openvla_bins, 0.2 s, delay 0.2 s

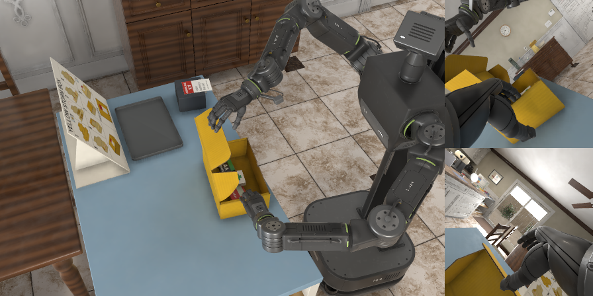R 10 -60 1265, -38 81 45, -68 9 -73, 70, tips 13 -2 105, 18 81 106, 3 80 105, -10 81 103, -24 81 89. L 100 187 1375, -15 24 96, 26 95 -19, 60, tips 13 -3 104, 17 -75 105, 3 -75 105, -10 -76 102, -23 -76 91. Base. Camera 2046, -1 -67 -74

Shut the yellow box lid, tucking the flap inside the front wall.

110 144 135 137 133 118 220 128 128 128 128 128 128 128 128 128 128 128 128 128 128 128 128 128 128 128 128 128 142 128 128 128 129 128 129 128 128 128 128 128 128 128 128 128 128 128 128
